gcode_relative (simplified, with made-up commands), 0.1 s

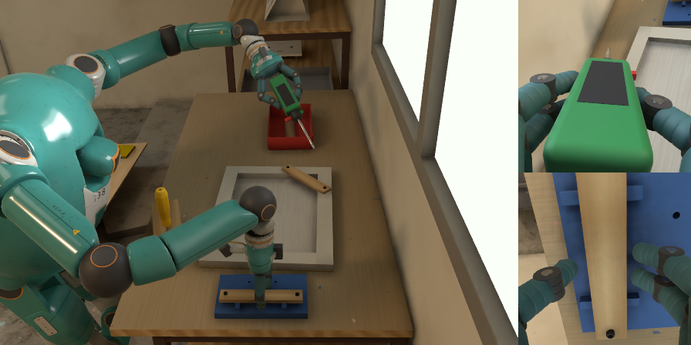R 548 -258 45, -1 1 -100, 2 100 1, 43, tips 0 -31 145, 12 30 146, -12 29 147. L 605 189 295, 47 -67 -57, -88 -30 -38, 35, tips 0 26 144, 12 -26 146, -12 -26 146. Base. Camera 623 -1105 870, -7 85 -52, 100 5 -5

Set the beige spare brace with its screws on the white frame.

T1 G91 G1 X0.5 Y0.5 Z-0.2 A0.0 B0.0 C0.0 S42.6
T2 G91 G1 X0.0 Y0.0 Z0.0 A0.0 B0.0 C0.0 S20.3
T2 M100 (thumb) 0.0 0.1 1.0
